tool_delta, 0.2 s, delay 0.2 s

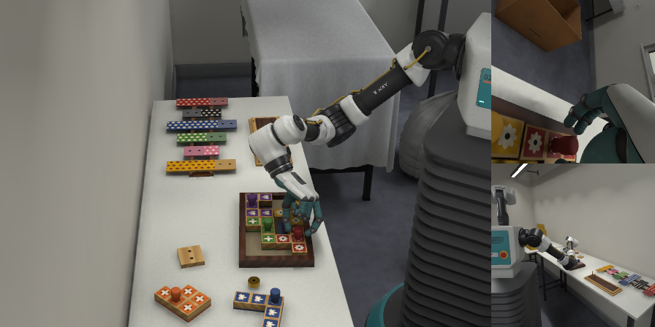R 121 975 1308, -12 89 -43, 92 -6 -39, 36, tips 15 21 124, 24 72 125, 7 72 125, -10 40 64, -22 40 58. Base. Camera 1034, 0 52 86, 100 1 0

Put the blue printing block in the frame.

R493496455497501494499t500500500i500501500m500500500r500500501l501499502 B500500500
